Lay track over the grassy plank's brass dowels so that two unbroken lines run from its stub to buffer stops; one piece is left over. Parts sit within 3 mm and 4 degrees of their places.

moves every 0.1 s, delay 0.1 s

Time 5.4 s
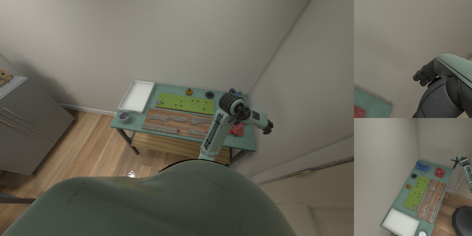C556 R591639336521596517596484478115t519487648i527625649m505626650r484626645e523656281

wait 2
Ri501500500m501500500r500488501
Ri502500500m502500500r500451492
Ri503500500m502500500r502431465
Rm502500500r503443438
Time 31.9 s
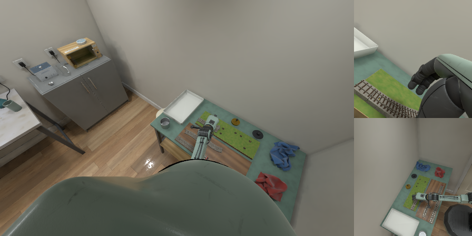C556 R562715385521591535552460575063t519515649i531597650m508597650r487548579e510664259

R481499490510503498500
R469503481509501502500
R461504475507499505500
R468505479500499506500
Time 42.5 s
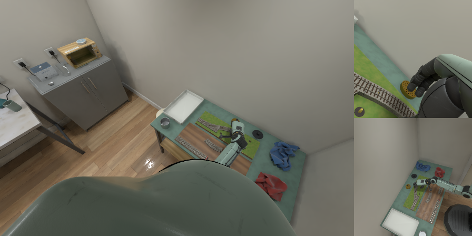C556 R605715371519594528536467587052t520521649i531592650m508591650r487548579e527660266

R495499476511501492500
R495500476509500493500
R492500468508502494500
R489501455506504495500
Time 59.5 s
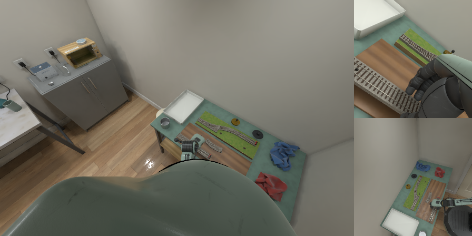C556 R531718342500600500563500578034t520528649i531581650m508581650r487551567e502664231

R555493509
R557496508
R558498508
R558499508
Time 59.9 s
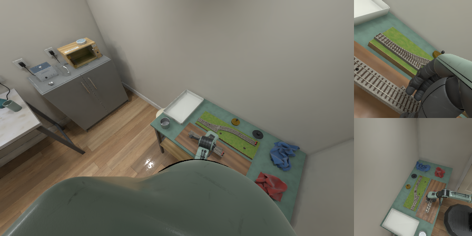C556 R555715345499600500563501578034t520529649i531581650m508581650r487551567e503665242

R557500508
R558501509
R557502509
R556503508
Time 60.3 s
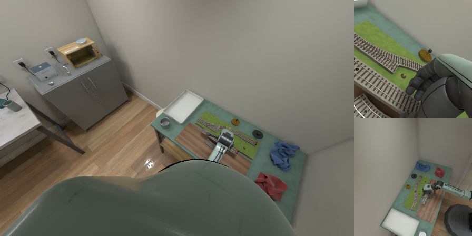C556 R581715349499600500563501578034t520529649i531581650m508581650r487551567e513664255

R553504508
R545506507
R536509505
R522512504
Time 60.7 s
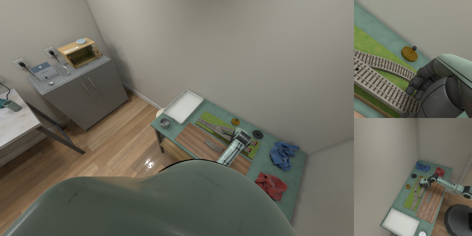C556 R604717352499600500563501578034t520529649i531581650m508581650r487551567e527660266

R510514502
R502510501
hold
hold
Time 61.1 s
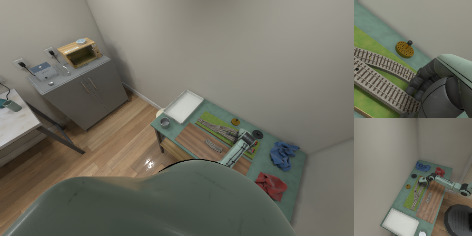C556 R610722353499600500563501578034t520529649i531581650m508581650r487551567e532658269

hold
R500502499
R500503499499499500500t500509498m500497499
R500504499
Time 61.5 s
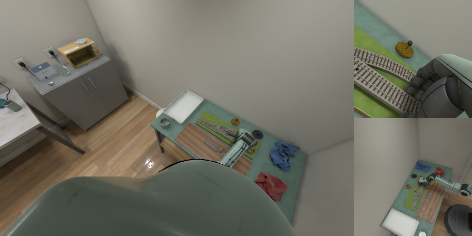C556 R610722353500600500563500578034t520529649i531581650m508581650r487551567e532658269

R500504500500500499500
R499503501
R499502501500500500500
hold
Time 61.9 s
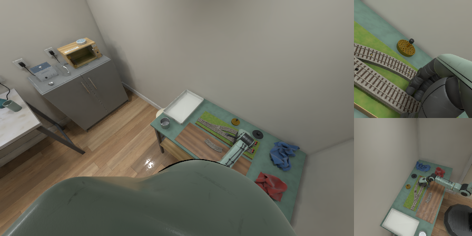C556 R610724353501600499562500578034t520529649i531581650m508581650r487551567e532658269

R500501500
R500502500
R500502500501500501500
hold
